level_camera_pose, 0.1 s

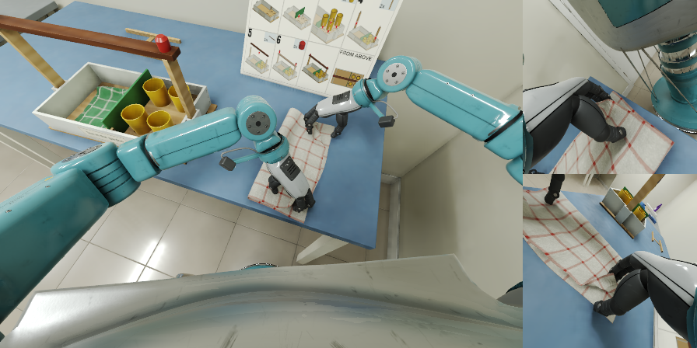R 177 468 391, 0 100 0, -96 0 27, 51, tips 15 14 125, 21 79 126, 4 79 125. L 61 470 186, -1 100 0, -79 -1 61, 50, tips 15 -14 124, 21 -80 126, 4 -79 125. Base. Camera 489, 0 88 47, 100 0 0
R544617348500600500404500527051t500500500i500500500m500500500 L515618296499600500421499561050t500500500i500500500m500500500 B500500500

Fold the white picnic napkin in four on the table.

R547617348500600500404500527050 L518618294499600500421500561051t500499501m500499500
